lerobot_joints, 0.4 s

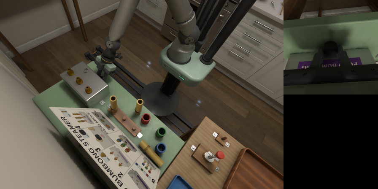R joints 50 33 24 122 39 3 -71, 516 -211 18, 48 0 -88, 0 100 0, 33. Torso joints 510. Camera 759 230 713, -42 -26 -87, -68 73 11
{"j1.pos": 50.5, "j2.pos": 33.3, "j3.pos": 24.4, "j4.pos": 121.9, "j5.pos": 38.6, "j6.pos": 3.3, "j7.pos": -70.9, "grip.pos": 30, "t1.pos": 509.6}

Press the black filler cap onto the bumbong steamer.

{"j1.pos": 45.2, "j2.pos": 26.3, "j3.pos": 18.1, "j4.pos": 121.5, "j5.pos": 37.9, "j6.pos": 10.6, "j7.pos": -66.8, "grip.pos": 0, "t1.pos": 509.7}
